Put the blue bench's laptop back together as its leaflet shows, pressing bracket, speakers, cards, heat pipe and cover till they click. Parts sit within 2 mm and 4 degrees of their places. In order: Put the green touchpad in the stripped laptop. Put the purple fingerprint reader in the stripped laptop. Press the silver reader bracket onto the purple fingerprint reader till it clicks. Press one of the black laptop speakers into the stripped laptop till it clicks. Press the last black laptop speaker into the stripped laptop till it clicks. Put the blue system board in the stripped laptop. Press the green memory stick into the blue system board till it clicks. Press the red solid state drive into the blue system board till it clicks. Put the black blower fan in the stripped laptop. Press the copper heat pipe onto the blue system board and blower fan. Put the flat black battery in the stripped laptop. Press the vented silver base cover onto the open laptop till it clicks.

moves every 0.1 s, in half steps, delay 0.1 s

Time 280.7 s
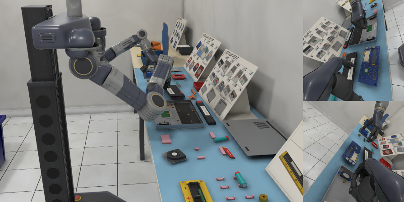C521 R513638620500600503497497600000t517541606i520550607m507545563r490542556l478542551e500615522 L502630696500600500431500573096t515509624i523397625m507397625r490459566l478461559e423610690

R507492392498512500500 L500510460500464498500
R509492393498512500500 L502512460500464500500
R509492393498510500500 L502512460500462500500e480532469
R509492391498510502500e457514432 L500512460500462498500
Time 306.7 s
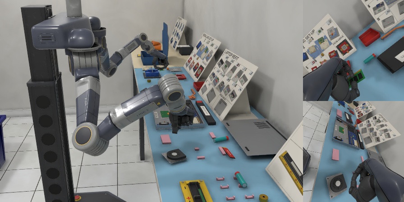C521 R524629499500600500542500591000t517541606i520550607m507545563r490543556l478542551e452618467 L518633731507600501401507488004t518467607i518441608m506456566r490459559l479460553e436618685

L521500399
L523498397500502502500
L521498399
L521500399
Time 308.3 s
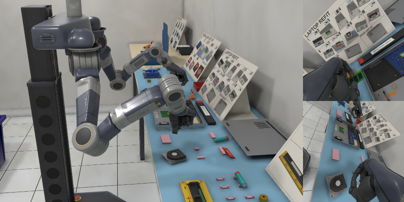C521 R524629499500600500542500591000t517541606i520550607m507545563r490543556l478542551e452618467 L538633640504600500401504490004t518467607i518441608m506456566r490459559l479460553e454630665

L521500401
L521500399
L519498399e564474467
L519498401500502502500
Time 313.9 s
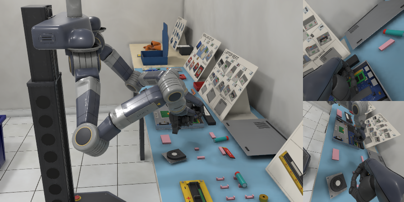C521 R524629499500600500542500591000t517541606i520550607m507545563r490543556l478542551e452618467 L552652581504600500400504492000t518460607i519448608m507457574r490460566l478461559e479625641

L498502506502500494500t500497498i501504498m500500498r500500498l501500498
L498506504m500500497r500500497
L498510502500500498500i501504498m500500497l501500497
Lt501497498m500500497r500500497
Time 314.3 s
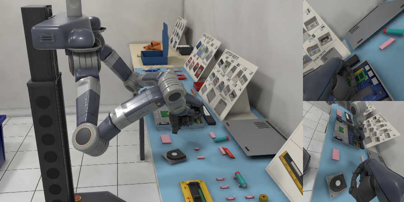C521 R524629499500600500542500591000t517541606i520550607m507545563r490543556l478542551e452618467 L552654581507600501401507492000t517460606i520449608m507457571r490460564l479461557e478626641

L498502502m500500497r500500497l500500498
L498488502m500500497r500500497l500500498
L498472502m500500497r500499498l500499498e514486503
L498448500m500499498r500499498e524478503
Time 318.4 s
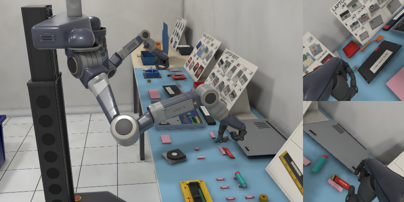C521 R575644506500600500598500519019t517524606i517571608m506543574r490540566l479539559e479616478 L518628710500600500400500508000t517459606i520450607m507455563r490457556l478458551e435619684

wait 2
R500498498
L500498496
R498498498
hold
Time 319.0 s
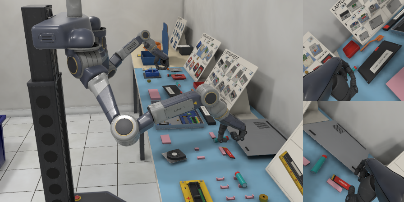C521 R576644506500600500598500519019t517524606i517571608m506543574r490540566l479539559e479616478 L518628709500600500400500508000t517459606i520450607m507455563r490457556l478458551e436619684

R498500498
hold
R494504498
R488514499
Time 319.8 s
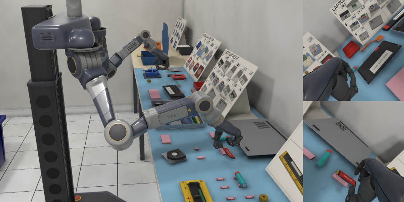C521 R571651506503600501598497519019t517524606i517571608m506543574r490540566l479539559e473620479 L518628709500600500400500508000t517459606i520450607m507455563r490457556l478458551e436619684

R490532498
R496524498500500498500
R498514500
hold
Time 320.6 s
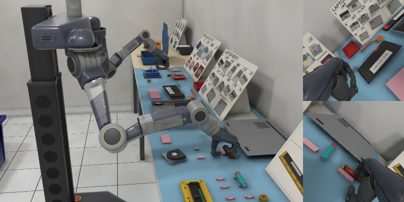C521 R571658505505600501598494520019t517524606i517570608m506543574r490540566l479539559e468625481 L518628709500600500400500508000t517459606i520450607m507455563r490457556l478458551e436619684

R505502484
R503502478
R503500474
R505500472
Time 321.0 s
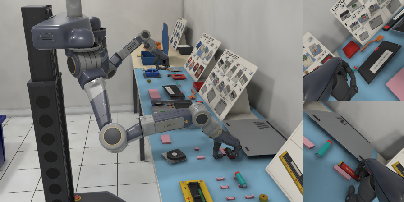C521 R572658501506600501598494520018t517524606i517570607m506543574r490540566l479539559e469624480 L518628709500600500400500508000t517459606i520450607m507455563r490457556l478458551e436619684

R505502472
R503502472
R503500472
R505500474
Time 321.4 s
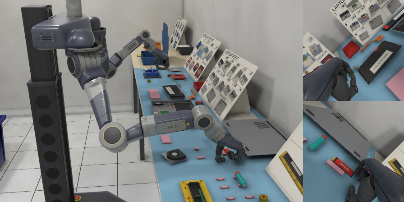C521 R573658495505600501598495520018t517524606i517571608m506543574r490540566l479539559e469623479 L518628709500600500400500508000t517459606i520450607m507455563r490457556l478458551e436619684

R501500476
R493498478
R487500483
R482500491
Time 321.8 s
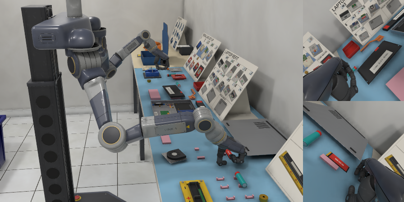C521 R572658490505600501598495520018t517524606i517571608m506543574r490540566l479539559e468622477 L518628709500600500400500508000t517459606i520450607m507455563r490457556l478458551e436619684

R480498495e486502493
R480498495t500499501
R484500495
hold
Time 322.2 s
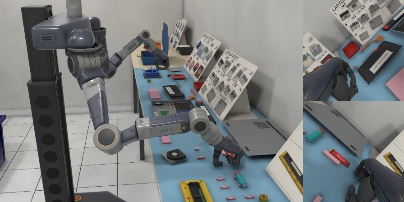C521 R569658489505600501598494520019t517524606i517571608m506543574r490540566l479539559e465623476 L518628709500600500400500508000t517459606i520450607m507455563r490457556l478458551e436619684

R498494500t500499500
R498480500
R506468500500500502500
R520462503498500506500
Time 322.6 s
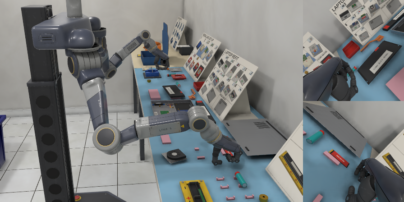C521 R569655489504600501598495520019t517523606i517571608m506543574r490540566l479539559e466622476 L518628709500600500400500508000t517459606i520450607m507455563r490457556l478458551e436619684

R528464507498500506500
R528474507500500506500 L498500500
R518484503500500504500
R506492502
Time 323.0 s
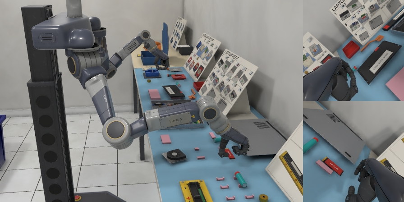C521 R575649490500600500598500520019t517523606i517571608m506543574r490540566l479539559e474616475 L518629709500600500400500508000t517459606i520450607m507455563r490457556l478458551e436619684

hold
hold
hold
R497502512500502500500
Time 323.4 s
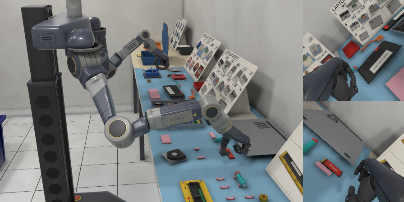C521 R575649490500600500598500520019t517523606i517571608m506543574r490540566l479539559e475616475 L518628709500600500400500508000t517459606i520450607m507455563r490457556l478458551e436619684

R493504526
R488506547500504502500
R485506563500506504500
R483508571498506504500e507508516
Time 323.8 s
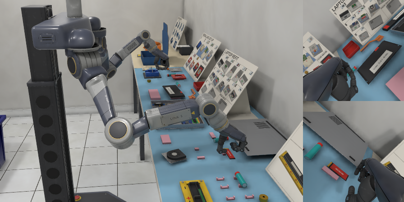C521 R573650498499600500598501517019t517523606i517571608m506543574r490540566l479539559e474617476 L518628709500600500400500508000t517459606i520450607m507455563r490457556l478458551e436619684

R484510575498506504500e509508518
R486508573500508502500e511510521
R485510567500506502500
R488518549500504502500
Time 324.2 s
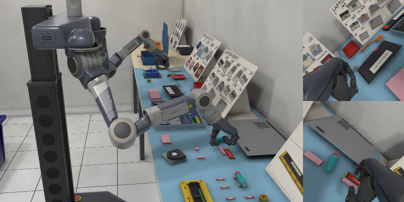C521 R570652516496600500599504512019t517523606i517571608m506543574r490540566l479539559e477621482 L518629709500600500400500508000t517459606i520450607m507455563r490457556l478458551e436619684

R493526528
R496526510
R498520496
R499512486
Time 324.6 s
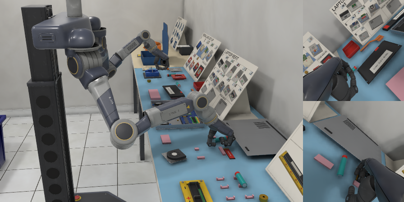C521 R569658520496600500599504511019t517523606i517571608m506543574r490540566l479539559e476623484 L518629709500600500400500508000t517459606i520450607m507455563r490457556l478458551e436619684

R501504478
R501500472
R501500470
R501500472
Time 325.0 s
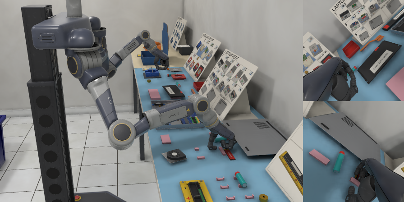C521 R569658515496600500599504511019t517523606i517570607m506543574r490540566l479539559e475623483 L518629709500600500400500508000t517459606i520450607m507455563r490457556l478458551e436619684

R501500472
R501502472
R503502474
R501502474e501490488
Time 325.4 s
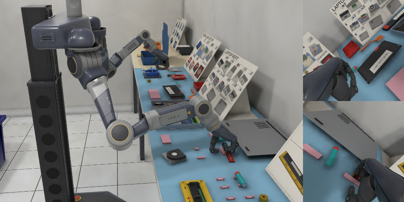C521 R570658509496600500599504511019t517523606i517570607m506543574r490540566l479539559e474622482 L518629709500600500400500508000t517459606i520450607m507455563r490457556l478458551e436619684

R501500472
R501500470
R503502472
R501502474i499501501
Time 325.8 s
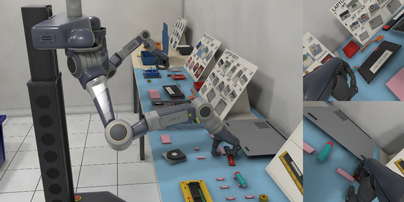C521 R571658504496600500599504511019t517523606i517570607m506543574r490540566l479539559e473621480 L518629709500600500400500508000t517459606i520450607m507455563r490457556l478458551e436619684

R501498476
R499488482i499502502
R501478486500502500500
R509472480500502498500i500500499
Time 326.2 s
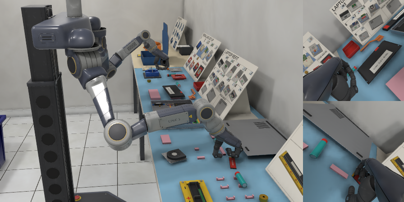C521 R571656499496600500599504510020t517523606i516572609m506543574r490540566l479539559e473620478 L518628709500600500400500508000t517459606i520450607m507455563r490457556l478458551e436619684

R516472467500502496500i500499499
R520476457500504496500
R522476453500504496500
R518482461502502496500
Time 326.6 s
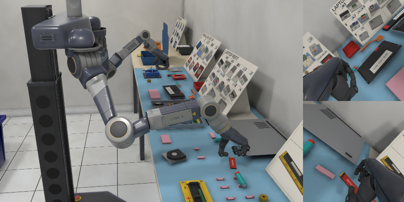C521 R576650490498600500600502508019t517523606i517571608m506543574r490540566l479539559e476616476 L518628709500600500400500508000t517459606i520450607m507455563r490457556l478458551e436619684

R513486471500502496500
R505492486500502498500
hold
hold
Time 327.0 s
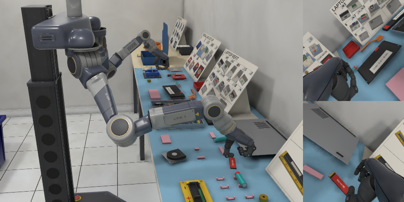C521 R578649487500600500600500507019t517523606i517571608m506543574r490540566l479539559e476615475 L518628709500600500400500508000t517459606i520450607m507455563r490457556l478458551e436619684

R496502502500504500500
R494504506500510500500
R493506512500516500500
R491508516500520500500e496508504
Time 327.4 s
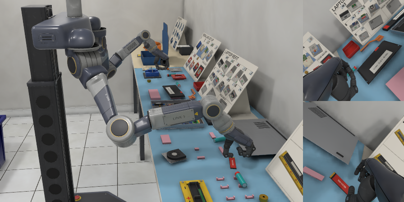C521 R577649488500600500600500502019t517523606i517571608m506543574r490540566l479539559e476615476 L518628709500600500400500508000t517459606i520450607m507455563r490457556l478458551e436619684

R489510517500522500500
R491510514500522500500
R495520512500514500500
R494532506500508500500
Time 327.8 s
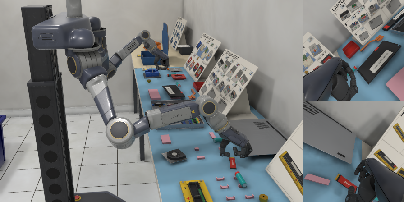C521 R576652491500600500599500486019t517523606i517571608m506543574r490540566l479539559e475618477 L518628709500600500400500508000t517459606i520450607m507455563r490457556l478458551e436619684

R496532502
R498524500
R498512498
hold
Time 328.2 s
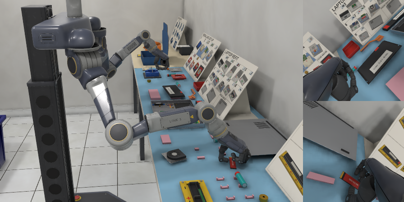C521 R575658492500600500599500484019t517523606i517571608m506543574r490540566l479539559e474621479 L518628709500600500400500508000t517459606i520450607m507455563r490457556l478458551e436619684

R498500500
Rt500504500i500496500
Rt501505500i501495500
Ri501495500
Ri500495500
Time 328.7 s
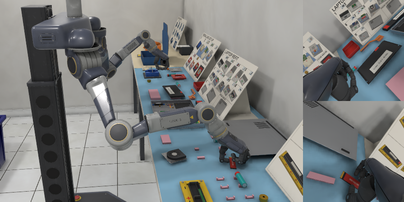C521 R575658492500600500599500484014t517527606i517567608m506543574r490540566l479539559e474621480 L518628709500600500400500508000t517459606i520450607m507455563r490457556l478458551e436619684

Rt500501500i500495500
Rt500502500i501495500
Rt500503500i501495500
Rt500504500i501495500
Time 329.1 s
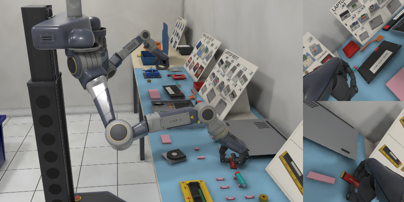C521 R575658492500600500599500484009t518529607i518562608m506543574r490540566l479539559e474621480 L518628709500600500400500508000t517459606i520450607m507455563r490457556l478458551e436619684

Rt500500499i500499499
Rt500502498i500497498m500500498r500500498l500501499
Rm501500497r500500497l501500497
Rt500503499i500496499
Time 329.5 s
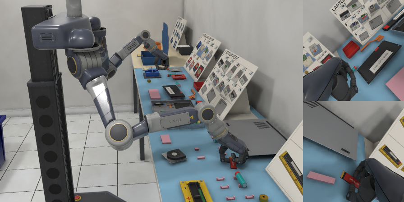C521 R575658492500600500599500484009t518529606i518562608m506543573r490540564l479539558e474621480 L518629709500600500400500508000t517459606i520450607m507455563r490457556l478458551e436619684

Rm500500497r500500497l500500498
Rm500500497r500500497l500501498
Rm500500497
R498498498
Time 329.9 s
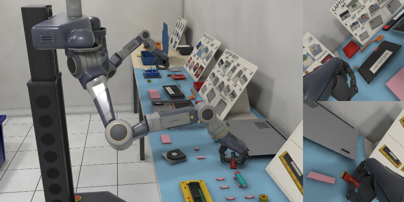C521 R575658492500600500599500484008t518530607i518562608m506543569r490540561l479540555e474621480 L518628709500600500400500508000t517459606i520450607m507455563r490457556l478458551e436619684

R498488498m500501498r500501499l500501498
R500474498
R500454500
R496440504
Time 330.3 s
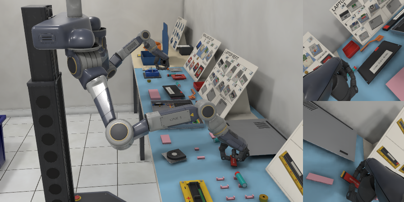C521 R575654492500600500599500483009t518530607i518562609m507544567r490541560l479541553e474620479 L518629709500600500400500508000t517459606i520450607m507455563r490457556l478458551e436619684

R487442529500498500500e511482489
R477454555500496500500
R470474576500494502500
R464490590500494502500
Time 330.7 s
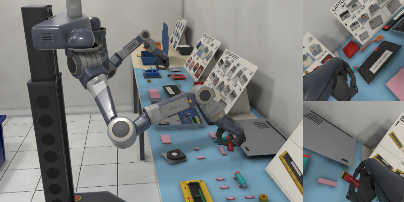C521 R572643500500600500599500485009t518530607i518562609m507544567r490541560l479541553e476617478 L518628709500600500400500508000t517459606i520450607m507455563r490457556l478458551e436619684

R463498596500492500500e505514520
R463500596500492500500e507512522
R463500594500492500500e511510525
R463500596500492500500e515508527
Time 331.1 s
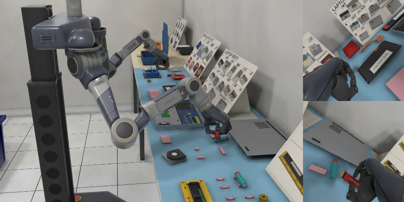C521 R563643524500600500600500492009t518530607i518562609m507544567r490541560l479541553e478621484 L518628709500600500400500508000t517459606i520450607m507455563r490457556l478458551e436619684

R463500596500492502500e519508529
R463498594502492502500e524506533
R463500594502492500500e526502535
R463500594500494500500e528500539
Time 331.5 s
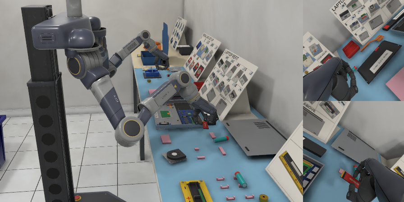C521 R555643546500600500600500498009t518530607i518562609m507544567r490541560l479541553e482623491 L518629709500600500400500508000t517459606i520450607m507455563r490457556l478458551e436619684

R461498596500494500500e530498543
R463500596500492500500e532496546
R463500594500492500500e532494548
R464502588502492502500
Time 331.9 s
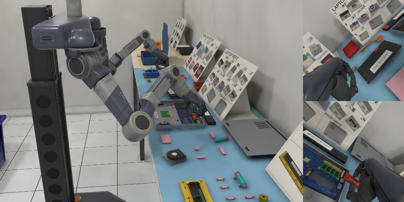C521 R547643568500600500600500503009t518530607i518562609m507544567r490541560l479541553e489622501 L518629709500600500400500508000t517459606i520450607m507455563r490457556l478458551e436619684

R471510571502494500500
R478522551500496500500
R487528527t499502498i501495497m500500499r499501499
R496528506
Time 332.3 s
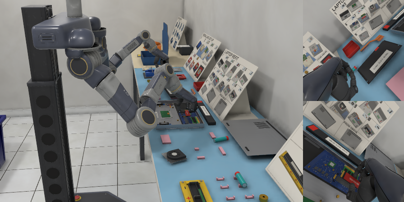C521 R543647580500600500600500506009t518530607i518562609m507544567r490541559l479541553e491623508 L518629709500600500400500508000t517459606i520450607m507455563r490457556l478458551e436619684

R498516498
R498504496
hold
hold
R500506498
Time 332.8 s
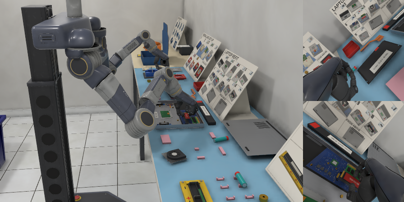C521 R543650580500600500600500507009t518530607i518562608m507544566r490542559l478541553e490624508 L518629709500600500400500508000t517459606i520450607m507455563r490457556l478458551e436619684

R500514496500498500500
R498516496
R498514498
Re500498494
